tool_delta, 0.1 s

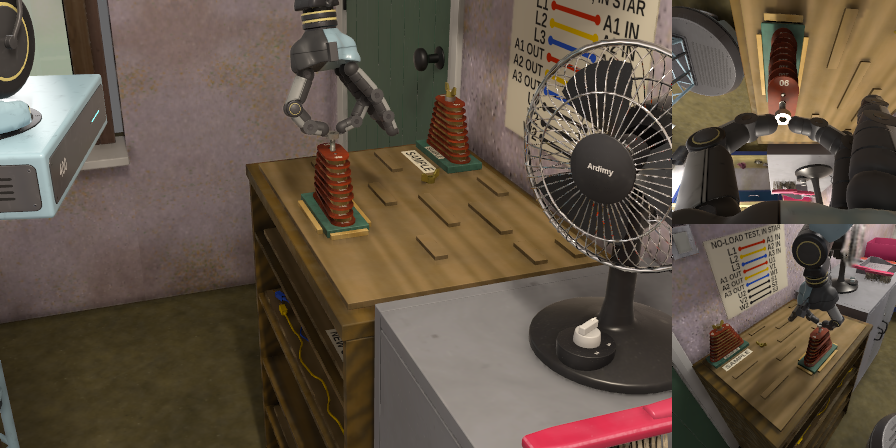R -11 470 1386, 11 97 -23, 95 -4 30, 12, tips 0 -20 159, 30 107 171, 0 16 161, -30 95 176. Camera 642, -1 42 91, 100 1 0

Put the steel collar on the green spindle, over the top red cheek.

R502499506500500500488t500506497i500501499m500492496r500500500
